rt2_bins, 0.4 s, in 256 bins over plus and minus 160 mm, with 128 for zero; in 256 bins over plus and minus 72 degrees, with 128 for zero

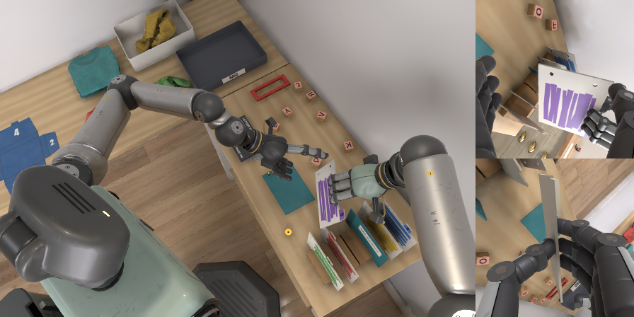R 508 -161 1045, -32 47 -82, -60 57 56, 0, tips 0 -6 144, 23 8 146, 0 8 146, -23 8 146. L 531 -34 1018, 43 -63 -64, 37 -52 77, 123, tips 0 71 145, 23 -70 147, 0 -70 147, -23 -70 147. Base. Camera 191 -289 1892, 24 41 -88, 68 -72 -15

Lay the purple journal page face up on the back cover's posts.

0 134 146 121 140 142 114 254 128 128 128 128 128 128 128 128 128 128 128 128 128 128 128 128 128 128 7 128 128 128 128 128 128 128 128 128 128 128 128 128 128 128
